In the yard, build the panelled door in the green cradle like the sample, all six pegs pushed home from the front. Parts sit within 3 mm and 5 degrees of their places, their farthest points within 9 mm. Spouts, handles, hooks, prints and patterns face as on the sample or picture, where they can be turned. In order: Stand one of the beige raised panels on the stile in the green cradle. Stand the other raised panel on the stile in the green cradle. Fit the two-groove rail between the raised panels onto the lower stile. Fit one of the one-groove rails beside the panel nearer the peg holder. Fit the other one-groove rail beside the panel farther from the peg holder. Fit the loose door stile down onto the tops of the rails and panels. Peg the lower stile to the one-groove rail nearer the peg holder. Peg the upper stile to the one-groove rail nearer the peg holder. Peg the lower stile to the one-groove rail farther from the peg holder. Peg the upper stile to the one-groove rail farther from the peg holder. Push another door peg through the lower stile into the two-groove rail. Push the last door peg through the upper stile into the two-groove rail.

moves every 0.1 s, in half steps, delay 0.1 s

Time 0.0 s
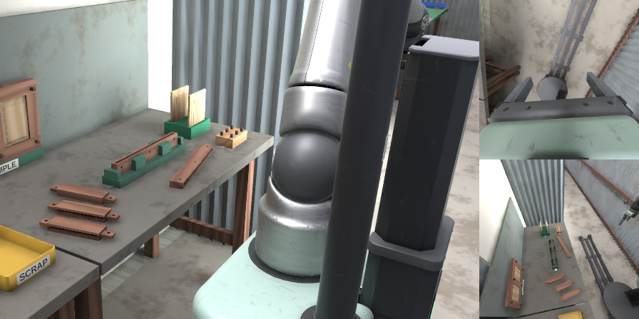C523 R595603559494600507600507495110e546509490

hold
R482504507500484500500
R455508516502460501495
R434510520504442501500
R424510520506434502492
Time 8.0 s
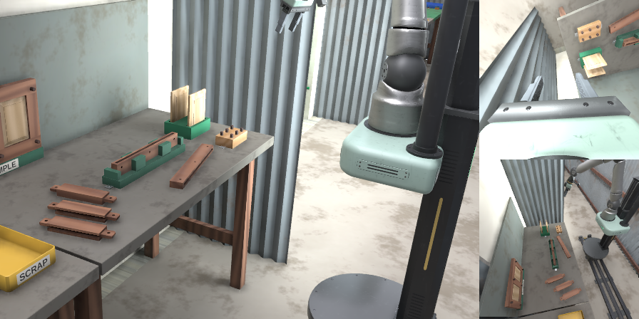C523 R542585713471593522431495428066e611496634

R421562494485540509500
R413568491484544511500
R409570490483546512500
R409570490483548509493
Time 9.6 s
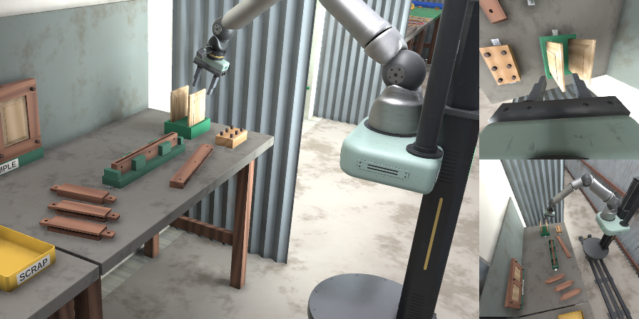C523 R476637707471595515416468543052e556532656

hold
hold
hold
R494516498
R486532495
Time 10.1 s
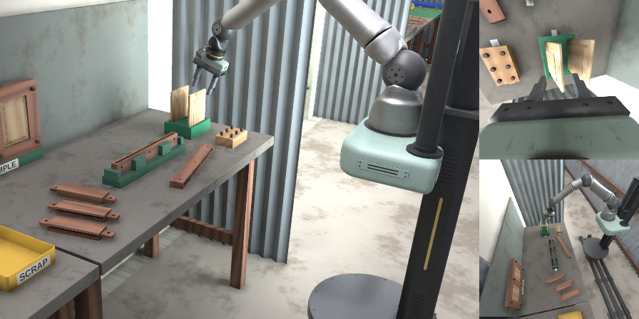C523 R475638706471595515416467542052e556533656

R484542495
R484542498
R487540500
R490532503
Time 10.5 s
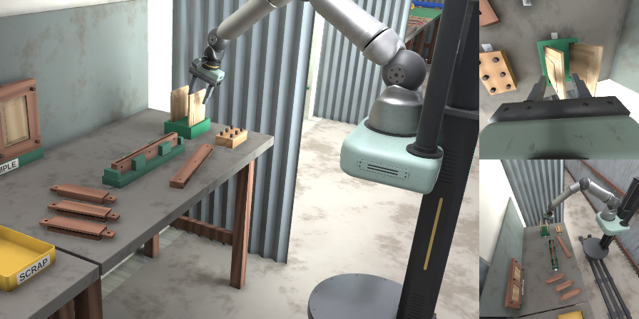C523 R472647706471595515415468542052e551540657

R495516504
hold
hold
R500498500499500502460
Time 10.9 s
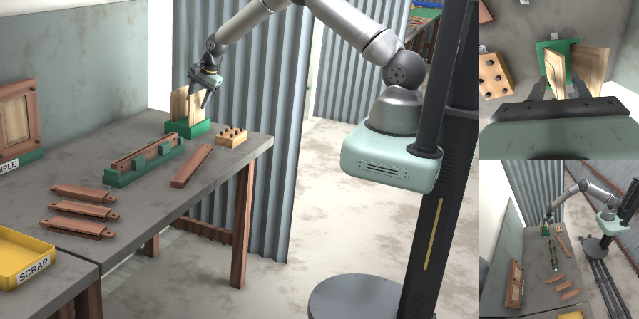C523 R471649706471595515415468542052e550542657

R500500500500500500460
R500500500500500500460
R498500499500500500474
R493498502
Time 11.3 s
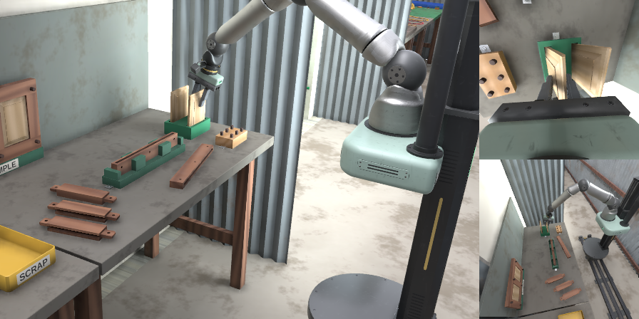C523 R472649706473595514415470543024e550542657

R493486502
R490470503e513484503
R489460504e517478501
R491462505
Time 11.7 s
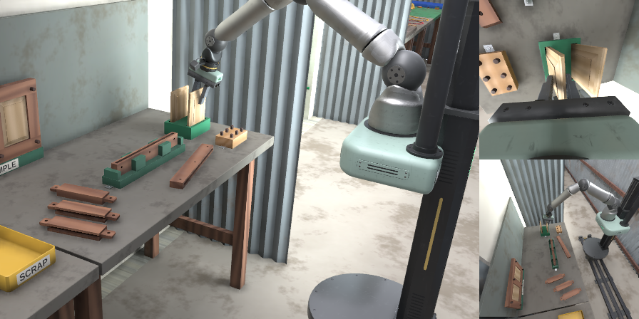C523 R472645706474596513415471543023e552540657

R492476504
hold
hold
R505496496
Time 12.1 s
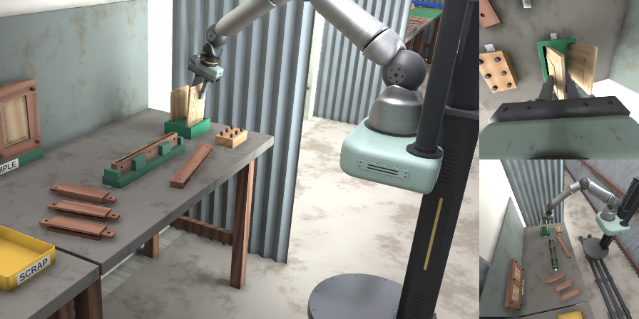C523 R472642706473595514415470543023e553538657

R517498491
R529496485
R533492483
R529480485
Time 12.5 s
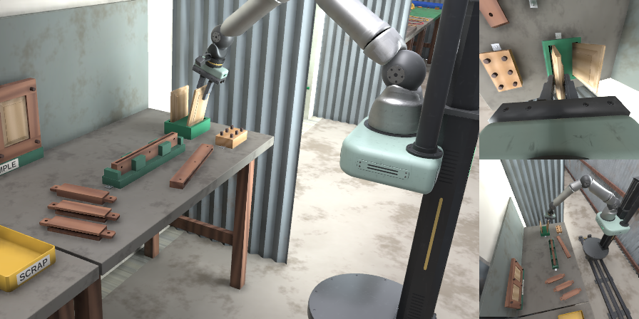C523 R478642703472595514415468543018e556532655

R524464488
R517464491
R511472496
R504486498
